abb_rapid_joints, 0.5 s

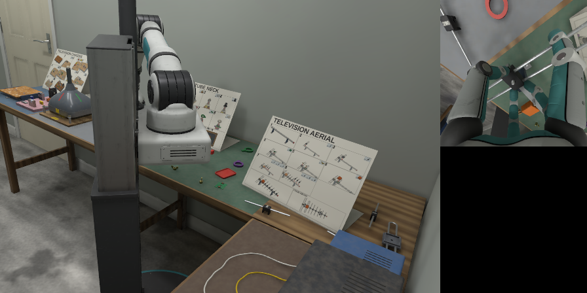R joints -100 61 64 0 54 148, -61 675 102, 0 0 -100, 67 -74 0, 39, tips 0 -26 146, 89 -29 145, 17 23 146, -16 23 146, -88 -29 145. Torso joints 697. Base. Camera -28 -948 676, 23 89 -40, 97 -22 7
MoveAbsJ [-100.2,61.4,64.0,-0.2,54.1,148.2], vmax, fine, tool0;
g_MoveTo 39.1;
Set_thumb [0.0,-26.1,146.3];
Set_index [89.0,-28.9,144.8];
Set_middle [16.6,23.1,146.3];
Set_ring [-16.1,23.0,146.1];
Set_little [-88.4,-28.9,144.9];
Set_torso [696.9];
Set_base [0.0,0.0,0.0];

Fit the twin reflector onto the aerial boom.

g_MoveTo 45.0;
Set_thumb [0.0,-30.5,146.5];
Set_index [90.5,-29.4,144.4];
Set_middle [19.4,26.7,146.6];
Set_ring [-19.0,26.6,146.5];
Set_little [-89.4,-29.0,144.9];
Set_base [0.1,-0.1,0.0];
